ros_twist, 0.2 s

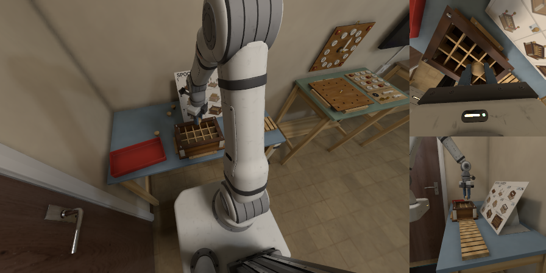R 488 33 150, 0 1 -100, 71 -70 0, 28. Base. Camera -8 132 738, 54 -15 -83, -26 -97 0

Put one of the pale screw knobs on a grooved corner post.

twist: {linear: {x: -0.155, y: -0.156, z: 0.057}, angular: {x: -0.01, y: -0.01, z: 0.02}}
gripper: {position: 0.000}
cmd_vel: {linear: {x: 0.000, y: 0.000}, angular: {z: 0.00}}
